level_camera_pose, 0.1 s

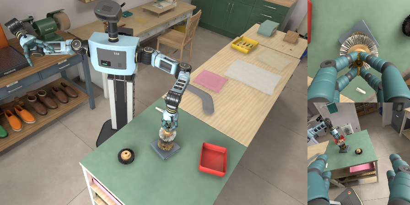R -548 653 1016, 72 44 -54, -68 25 -69, 112, tips 19 -66 131, 19 66 131, -19 66 131, -19 -66 131. L 152 955 827, 0 100 0, -100 0 -3, 0, tips 19 7 130, 19 -8 131, -19 -8 130, -19 7 130. Base. Camera 1158, 5 68 73, 100 -7 0
R363663504572544446432525431112t500500500i500500500m500500500r500500500 L538739457500600500400500497000t500500500i500500500m500500500r500500500 B500500500

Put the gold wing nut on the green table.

R363663504571544446432524431112 L538738457t500487494i500521489m500518491r500481490
